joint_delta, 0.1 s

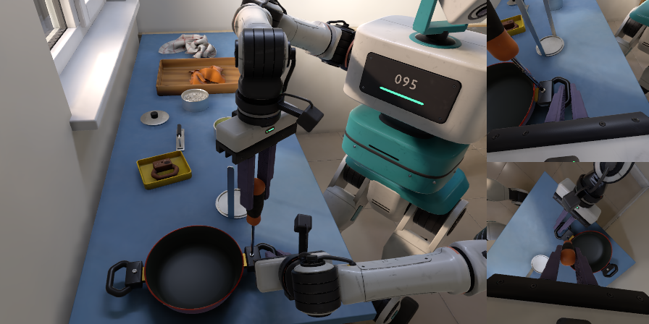R joints 112 7 -99 57 -68 97 -39, 541 -40 231, 0 1 -100, 100 -1 0, 28. L joints 75 15 -81 52 -59 84 -90, 500 -12 44, -38 -60 -70, -85 53 0, 13. Torso joints 264. Base. Camera 856 266 660, -53 -57 -63, -74 67 2

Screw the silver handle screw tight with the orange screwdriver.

R519498458505535477784490 L500498500497500502498487 B500500500
